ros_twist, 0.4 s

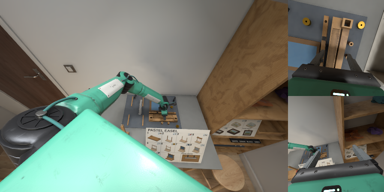R 439 -360 676, 82 38 -43, 43 -90 2, 110. L 630 140 82, 10 -15 -98, -87 -50 -1, 77. Base. Head 32 50. Camera 120 39 933, 54 34 -77, 53 -85 0

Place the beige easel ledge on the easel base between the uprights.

right_twist: {linear: {x: 0.000, y: 0.000, z: 0.000}, angular: {x: 0.00, y: 0.00, z: 0.00}}
right_gripper: {position: 0.110}
left_twist: {linear: {x: -0.002, y: -0.009, z: -0.071}, angular: {x: -0.01, y: 0.03, z: 0.00}}
left_gripper: {position: 0.077}
cmd_vel: {linear: {x: 0.000, y: 0.000}, angular: {z: 0.000}}
head: {pan: 0.00, tilt: 0.00}
